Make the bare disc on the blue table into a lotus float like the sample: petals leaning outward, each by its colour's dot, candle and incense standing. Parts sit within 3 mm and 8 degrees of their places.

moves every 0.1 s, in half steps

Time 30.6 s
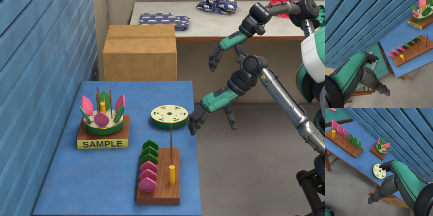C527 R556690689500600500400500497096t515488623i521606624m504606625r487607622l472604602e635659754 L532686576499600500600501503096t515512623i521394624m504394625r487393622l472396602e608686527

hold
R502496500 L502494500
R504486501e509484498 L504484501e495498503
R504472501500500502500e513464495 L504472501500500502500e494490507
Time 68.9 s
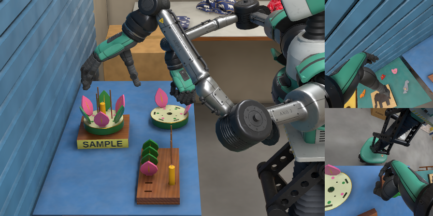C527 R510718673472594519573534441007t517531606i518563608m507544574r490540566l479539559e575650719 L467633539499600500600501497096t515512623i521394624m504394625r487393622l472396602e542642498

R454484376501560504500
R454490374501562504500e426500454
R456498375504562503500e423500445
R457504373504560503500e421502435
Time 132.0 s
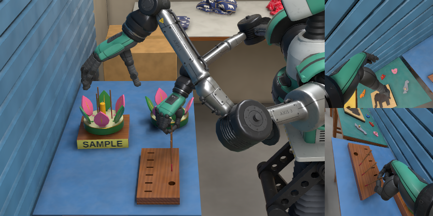C527 R502731642495600495428493431000t517536605i519552608m506543572r490540565l479539558e581664718 L467633539499600500600501497096t515512623i521394624m504394625r487393622l472396602e542642498

R500492500t501506498i501495497m500500497r500500497l501500497
R500482500m500500497r500500497l501501498
R500472500m500500497l501501498
R500462502t500503499i501497499m500500497r500500497l500500498
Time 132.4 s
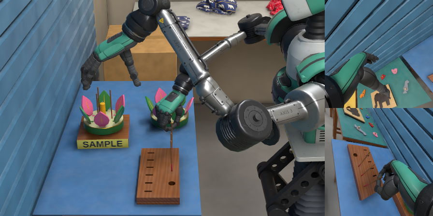C527 R502728642495600495428493431000t518537606i519551607m506544569r490540561l479540555e581663719 L467633539499600500600501497096t515512623i521394624m504394625r487393622l472396602e542642498

R492450519t500502499m500500497l500500498
R482442539i500498499m500501498r500501498l500501499
R468442567505500497500t500503499i500497498
R456446593510500492500r500502500l500501500
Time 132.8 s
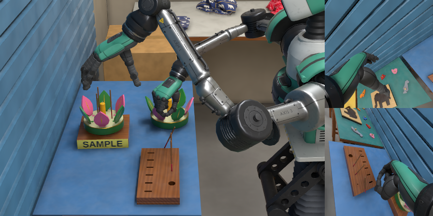C527 R499717650495600497428494431000t518538605i519550607m506544566r490541559l479541553e583658720 L467633539499600500600501497096t515512623i521394624m504394625r487393622l472396602e542642498

R457454612515500485500t500503499i500497498r500501499
R465464619519500479500t500503499m500500499l500500499
R485482623521500478500t501504499i501496498m500500498r499501498
R504500627523500478500t501505498l500501498
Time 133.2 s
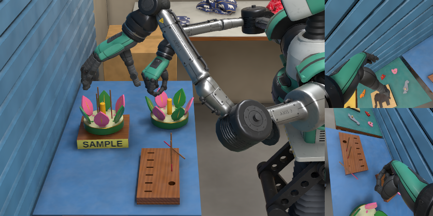C527 R493709675508599509429512431000t518539605i519550607m506544565r490542558l479541553e582656721 L467633539499600500600501497096t515512623i521394624m504394625r487393622l472396602e542642498

R522520623522500480500i501495498m500501498r500501498
R532534615518500483500t500501500i500499500r500501498
R534548591510500490500m500500501r500500501l500499501
R528552565i500500499m500499503r500499502l501499502
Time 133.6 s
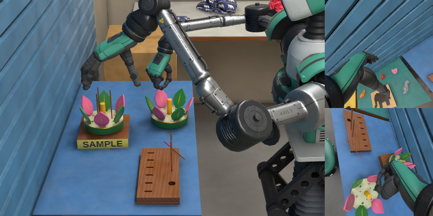C527 R499715699520596520431528433000t518538606i520550608m506545563r490543556l478542551e586654722 L467633539499600500600501497096t515512623i521394624m504394625r487393622l472396602e542642498

R517546534502500498500m500499504r500499503l501499503
R508532512
R500518500t500502499i500498499m500500502r500500502
R500510500
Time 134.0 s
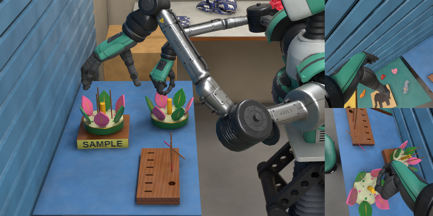C527 R501723704521596520431529434000t518539606i520551607m506544567r490542560l479541554e587655722 L467633539499600500600501497096t515512623i521394624m504394625r487393622l472396602e542642498

R500504500
hold
hold
R499494484t500501499i500499499m500500501l501499501
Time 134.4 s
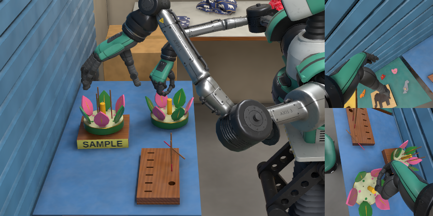C527 R501724704521596521431529434000t518539606i519550607m507544567r490542560l479541554e587655722 L467633539499600500600501497096t515512623i521394624m504394625r487393622l472396602e542642498

R501490464t500497500i499505500m500499503r500500502l500500502
R504486440500500502500t500494501i499510500m500499504l500500503
R506486420497500505500t500492502i498511500m500499504r500500502l500500503
R508484400492500509500t500495501i499508501m500499503r500500502e496496499
